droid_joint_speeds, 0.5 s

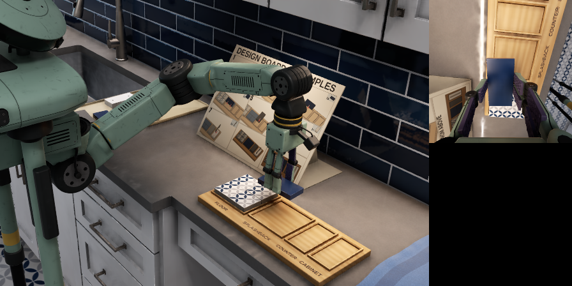R joints 1 115 79 82 66 104 -3, 590 -383 1007, 0 1 -100, -100 -8 0, 49. Torso joints 576. Base. Camera -259 -1144 1681, 57 68 -46, 77 -63 3

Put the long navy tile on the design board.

[0.19, -0.08, 0.11, -0.08, 0.09, -0.08, 0.08, 0.67, 0.000, 0.000, 0.000, 0.000]
